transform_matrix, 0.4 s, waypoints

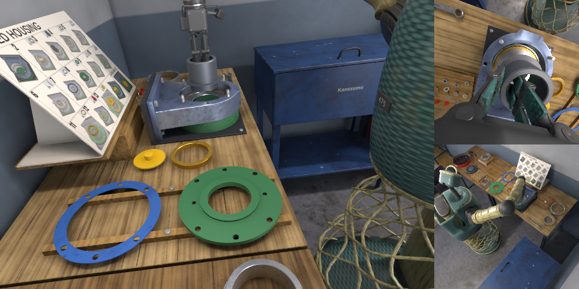R 642 -253 1036, 0 3 -100, -19 98 3, 20. Base. Camera 481 559 1266, 14 -82 -55, -99 -11 -9
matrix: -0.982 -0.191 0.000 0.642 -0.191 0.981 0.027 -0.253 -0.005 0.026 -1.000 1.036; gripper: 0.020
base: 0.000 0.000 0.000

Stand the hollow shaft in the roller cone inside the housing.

matrix: -0.981 -0.192 -0.004 0.642 -0.192 0.980 0.049 -0.252 -0.005 0.049 -0.999 0.999; gripper: 0.000
